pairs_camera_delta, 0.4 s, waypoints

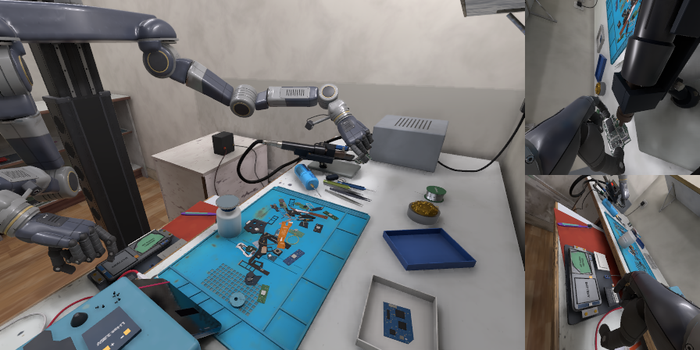R -355 186 521, 20 92 34, 96 -26 13, 42, tips 15 7 117, 15 85 119, 7 43 74, -10 40 66, -21 39 59. L 328 -55 818, 60 72 34, 5 -45 89, 39, tips 15 -10 113, 16 -82 112, 6 -45 63, -10 -43 56, -22 -42 51. Base. Camera 1149, -4 -89 -45

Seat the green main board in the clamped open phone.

R: position x=+0 y=+0 z=+0 rotation rx=+0.1 ry=+0.0 rz=+0.0 grip=-1 thumb thumb_x=+0 thumb_y=+1 thumb_z=+0 index index_x=+0 index_y=+0 index_z=+0 middle middle_x=+0 middle_y=+0 middle_z=+0 ring ring_x=+0 ring_y=+0 ring_z=+0 little little_x=+0 little_y=+0 little_z=+0 | L: position x=-1 y=-1 z=+2 grip=-16 thumb thumb_x=+1 thumb_y=-18 thumb_z=-4 index index_x=+2 index_y=+18 index_z=-5 middle middle_x=+0 middle_y=+0 middle_z=+0 ring ring_x=+0 ring_y=+1 ring_z=+1 little little_x=+0 little_y=+1 little_z=+0 | base forward=+0 left=+0 turn_left=+0.0
